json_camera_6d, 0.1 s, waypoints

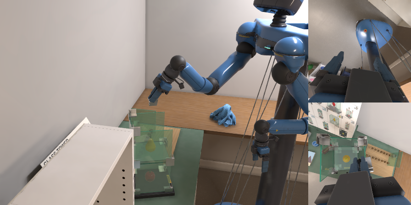R -10 -20 1486, -54 72 44, -27 -64 72, 11. L 556 323 1585, 10 90 41, -14 -40 91, 94. Base. Camera 1060, 2 -92 -40
{"right": {"position": [-0.010, -0.020, 1.486], "rotation": [-0.801, -0.271, -0.534, -0.267, -0.636, 0.724], "gripper": 0.011}, "left": {"position": [0.556, 0.323, 1.585], "rotation": [-0.986, 0.147, -0.084, -0.137, -0.401, 0.906], "gripper": 0.094}, "base": [0.000, 0.000, 0.000]}

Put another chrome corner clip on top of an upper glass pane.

{"right": {"position": [0.016, 0.004, 1.447], "rotation": [-0.836, -0.330, -0.438, -0.205, -0.553, 0.807], "gripper": 0.000}, "left": {"position": [0.556, 0.323, 1.586], "rotation": [-0.986, 0.146, -0.084, -0.137, -0.401, 0.906], "gripper": 0.094}, "base": [0.000, 0.000, 0.000]}
